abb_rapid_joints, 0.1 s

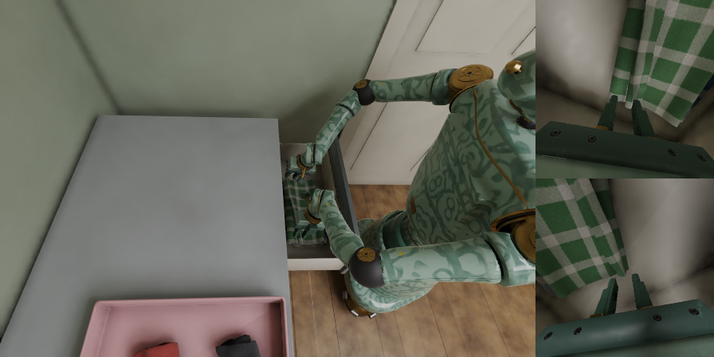R joints 69 30 -95 82 63 -76 -8, 553 -187 623, 30 -12 -95, 95 15 28, 26. L joints 77 10 -110 78 77 -85 29, 499 74 620, 21 20 -96, -96 -14 -24, 26. Torso joints 230. Base. Camera 628 476 1590, 2 -55 -84, -99 -12 6
T_ROB_R: MoveAbsJ [69.4,29.8,-94.6,82.1,62.7,-76.4,-7.8], vmax, fine, tool0;
T_ROB_R: g_MoveTo 25.8;
T_ROB_L: MoveAbsJ [77.2,10.5,-110.4,78.3,77.1,-85.3,28.6], vmax, fine, tool0;
T_ROB_L: g_MoveTo 25.9;
Set_torso [230.3];
Set_base [0.0,0.0,0.0];

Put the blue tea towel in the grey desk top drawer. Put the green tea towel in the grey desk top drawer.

T_ROB_R: MoveAbsJ [69.2,29.4,-94.5,81.2,61.4,-75.3,-8.0], vmax, fine, tool0;
T_ROB_L: MoveAbsJ [77.1,10.3,-110.4,77.6,75.9,-84.8,28.5], vmax, fine, tool0;
